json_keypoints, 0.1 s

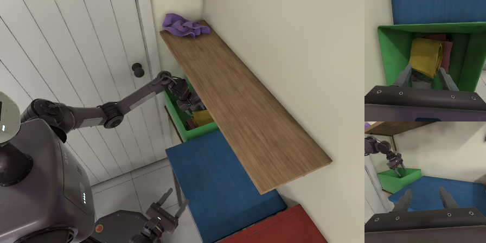R 399 -60 938, 84 54 -9, 54 -84 0, 64. L 658 346 872, 39 -2 -92, -92 5 -39, 63. Base. Camera 335 -364 1800, 20 58 -79, 93 -38 -5
{"right": {"points": [298.2, -125.0, 948.9, 376.0, -25.2, 937.9, 421.4, -95.8, 938.0]}, "left": {"points": [611.1, 349.0, 982.4, 620.1, 348.4, 855.7, 696.6, 344.4, 888.6]}, "base": [0.0, 0.0, 0.000]}

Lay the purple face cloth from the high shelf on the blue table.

{"right": {"points": [298.4, -125.0, 948.8, 376.3, -25.2, 937.8, 421.6, -95.7, 937.8]}, "left": {"points": [609.3, 348.4, 987.5, 620.4, 347.7, 860.9, 696.3, 343.8, 895.0]}, "base": [0.0, 0.0, 0.001]}
